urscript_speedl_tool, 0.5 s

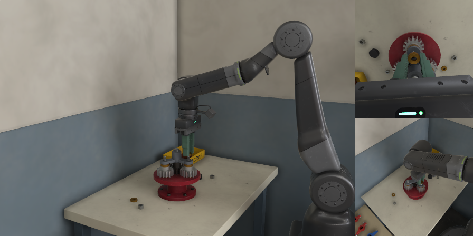R 36 381 1217, 0 100 0, -48 0 -88, 24. Base. Camera 1347, 0 21 98, 100 1 0

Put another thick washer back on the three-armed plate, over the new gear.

speedl(in_tool([0.000, -0.002, 0.010, 0.00, 0.00, 0.00]), a=5)
rq_move(255)
set_base([0.000, 0.000, 0.000])
